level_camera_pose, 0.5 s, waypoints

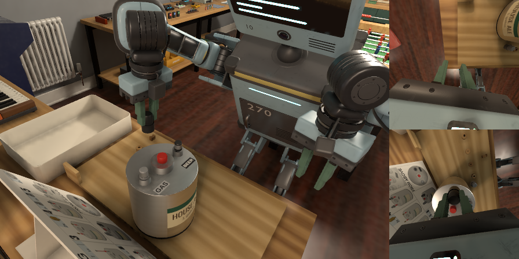R -98 345 496, -6 100 5, 68 1 74, 25. L 249 356 330, 0 100 0, -63 1 77, 30. Base. Camera 1432, 3 61 80, 100 -5 0
R476586374494600505568501574025 L562589333500600500437501577030 B500500500

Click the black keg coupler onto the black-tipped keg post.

R494589369492600501508500600000 L562589332
